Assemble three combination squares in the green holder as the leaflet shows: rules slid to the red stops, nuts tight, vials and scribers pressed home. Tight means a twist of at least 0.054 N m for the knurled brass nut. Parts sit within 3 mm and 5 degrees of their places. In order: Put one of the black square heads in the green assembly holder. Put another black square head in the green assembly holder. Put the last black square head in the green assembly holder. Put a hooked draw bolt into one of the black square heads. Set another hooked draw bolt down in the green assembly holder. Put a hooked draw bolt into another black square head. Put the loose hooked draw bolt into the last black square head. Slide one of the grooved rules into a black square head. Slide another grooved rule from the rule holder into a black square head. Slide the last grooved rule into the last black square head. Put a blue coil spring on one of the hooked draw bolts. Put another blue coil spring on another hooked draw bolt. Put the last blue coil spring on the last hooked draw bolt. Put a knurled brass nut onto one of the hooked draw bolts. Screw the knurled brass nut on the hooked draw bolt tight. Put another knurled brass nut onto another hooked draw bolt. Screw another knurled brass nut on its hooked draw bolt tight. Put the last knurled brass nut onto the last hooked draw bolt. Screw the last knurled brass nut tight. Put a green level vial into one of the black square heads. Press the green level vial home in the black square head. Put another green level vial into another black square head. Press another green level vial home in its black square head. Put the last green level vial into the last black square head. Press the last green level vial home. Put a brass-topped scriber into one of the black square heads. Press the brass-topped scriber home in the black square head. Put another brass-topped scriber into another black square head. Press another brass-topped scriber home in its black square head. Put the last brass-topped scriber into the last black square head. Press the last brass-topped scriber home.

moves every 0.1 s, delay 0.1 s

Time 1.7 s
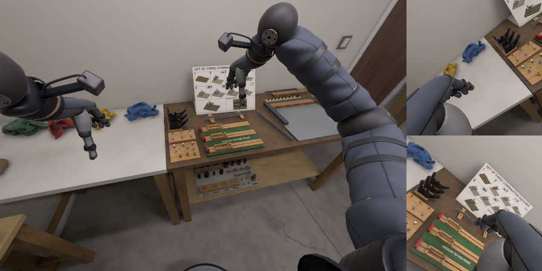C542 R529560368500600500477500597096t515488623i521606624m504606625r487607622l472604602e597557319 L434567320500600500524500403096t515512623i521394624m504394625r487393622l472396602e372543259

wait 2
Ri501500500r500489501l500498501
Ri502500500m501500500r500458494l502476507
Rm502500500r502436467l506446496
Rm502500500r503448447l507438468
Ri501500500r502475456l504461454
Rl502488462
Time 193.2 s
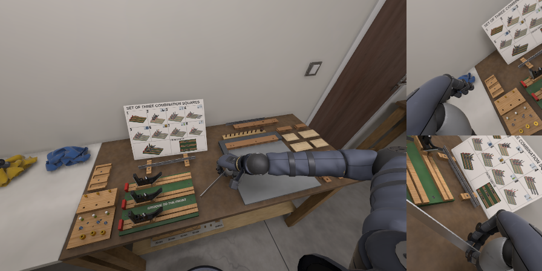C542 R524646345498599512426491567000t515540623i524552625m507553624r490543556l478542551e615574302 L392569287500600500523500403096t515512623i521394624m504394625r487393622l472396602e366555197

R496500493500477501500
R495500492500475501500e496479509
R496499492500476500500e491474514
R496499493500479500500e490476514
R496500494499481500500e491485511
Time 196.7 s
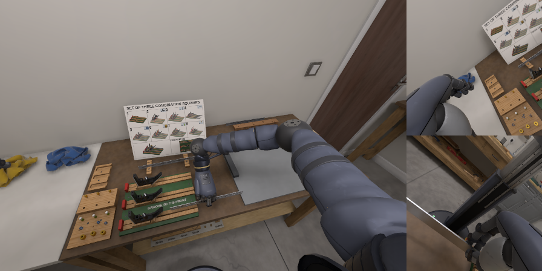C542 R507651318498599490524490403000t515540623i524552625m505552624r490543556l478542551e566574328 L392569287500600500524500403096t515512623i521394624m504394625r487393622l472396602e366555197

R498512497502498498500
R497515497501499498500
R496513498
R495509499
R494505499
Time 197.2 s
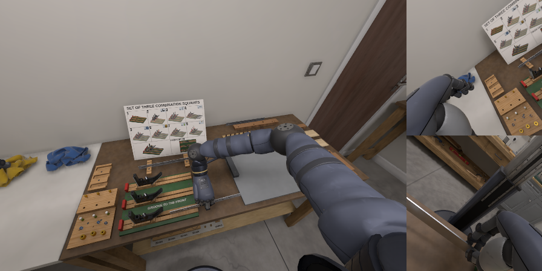C542 R505658317501600491525491404000t515540623i524552625m505552624r490543556l478542551e563577328 L392569287500600500524500403096t515512623i521394624m504394625r487393622l472396602e366555197

R494502499
R493501499
R493501499
R493501499500500501500
R491502498
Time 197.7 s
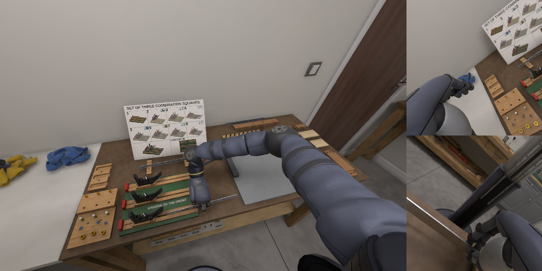C542 R502659317501600491525491404000t515540623i524552625m505552624r490543556l478542551e559579328 L392569287500600500524500403096t515512623i521394624m504394625r487393622l472396602e366555197

R487502496
R489501496e488500501
R494500498
R499499499500500501500t500514494
hold
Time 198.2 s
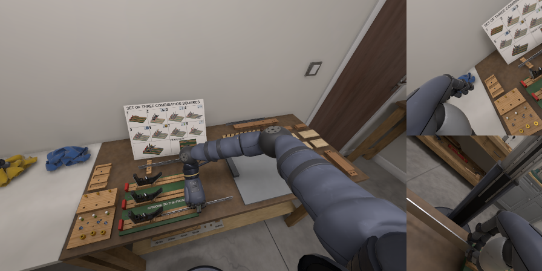C542 R497659315500600491525491404000t515540623i524552625m505552624r490543556l478542551e555579328 L392569287500600500524500403096t515512623i521394624m504394625r487393622l472396602e366555197

R501500500
R493500498
R481499495499500499500
R480499495
R489500497
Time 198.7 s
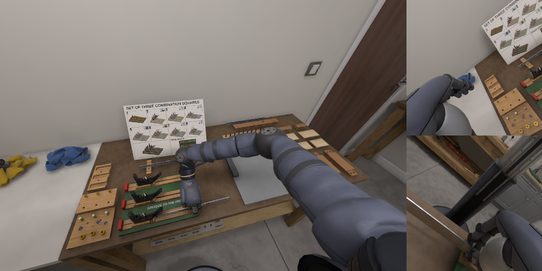C542 R492659314500600490525491404000t515540623i524552625m505552624r490543556l478542551e551580327 L392569287500600500524500403096t515512623i521394624m504394625r487393622l472396602e366555197

Rt500514495m500493496
hold
R502499500
hold
Rt500510496i498495498m500495497
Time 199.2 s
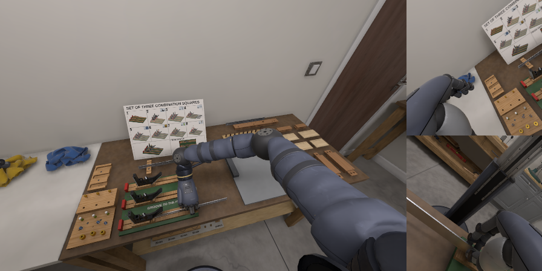C542 R491659314500600490525491404000t515540623i524552625m505552624r490543556l478542551e549581327 L392569287500600500523500403096t515512623i521394624m504394625r487393622l472396602e366555197

Rt500503499i499499499m500498499
R500500500t500499500i500501500m500501500
Rt500498500i501502500m500502500
Rt500497500i501503500m500503500
hold
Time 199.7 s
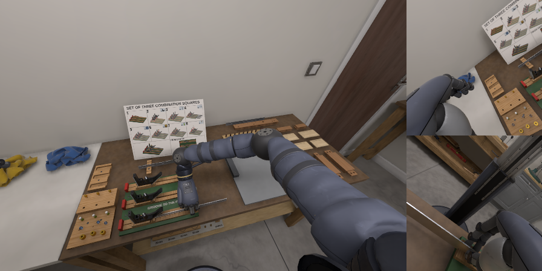C542 R491659314500600490525491404001t515538624i524554625m505554625r490543556l478542551e549581327 L392569287500600500524500403096t515512623i521394624m504394625r487393622l472396602e366555197

Ri500502500m500502500
Ri499503500m500502500r500500503l500499501
R502499500m500502500r500499504l501497503
R510498502t500499501m501502501r500498507l501498506
R519498505l500500504
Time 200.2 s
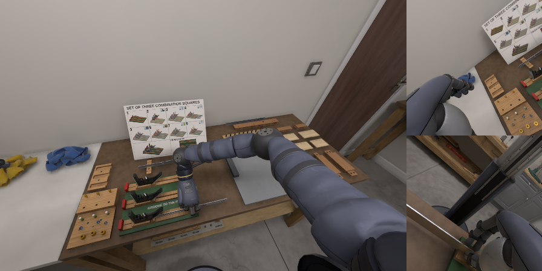C542 R491659314500600490525491404007t515536624i524558625m505557625r490542559l478540553e550581327 L392569287500600500524500403096t515512623i521394624m504394625r487393622l472396602e366555197

R526499506502501499500r499500503l500499503e523493502
R529501506503501499500r500500502l501499503e524491502
R530501507503501500500r500500502l501499503e525492501
R527501506502501500500e523493500
R516500503r500499501e514498499
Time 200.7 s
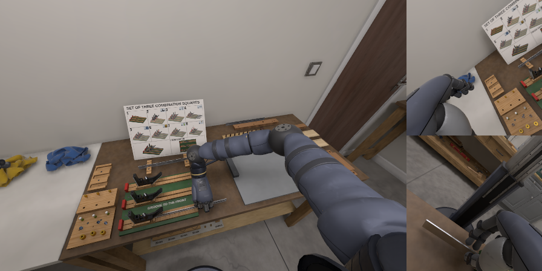C542 R506659318501600494524494403008t514535625i524559625m506558626r490541565l479539559e561577328 L392569287500600500524500403096t515512623i521394624m504394625r487393622l472396602e366556197

R505500501r500499501e503500500
hold
hold
hold
Rt500502500m500499500
